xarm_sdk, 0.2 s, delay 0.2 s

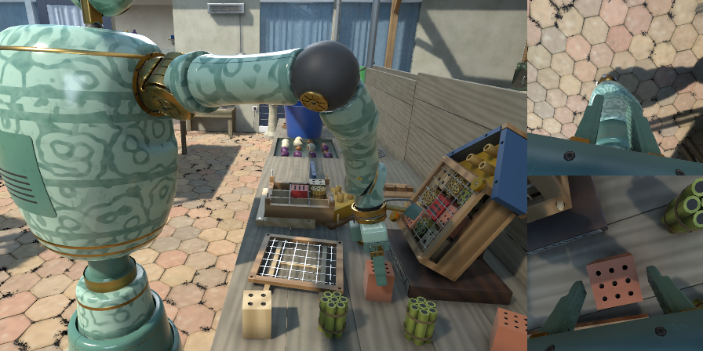R 241 -612 69, 9 -22 -97, -92 -39 1, 76. L 343 330 162, 0 -1 -100, 54 -84 1, 29. Base. Camera -442 -749 514, 79 50 -34, 54 -84 1
right.set_servo_cartesian([240.5, -611.8, 69.1, 179.5, -13.9, -66.9])
right.set_gripper_position(587)
left.set_servo_cartesian([343.3, 329.8, 161.5, 179.7, 0.3, 32.4])
left.set_gripper_position(226)
base.move(0.0, 0.0, 0.0)

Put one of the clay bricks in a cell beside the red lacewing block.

right.set_servo_cartesian([240.2, -612.0, 68.0, 179.5, -14.0, -66.9])
right.set_gripper_position(278)
left.set_servo_cartesian([343.3, 330.0, 161.5, 179.7, 0.3, 32.4])
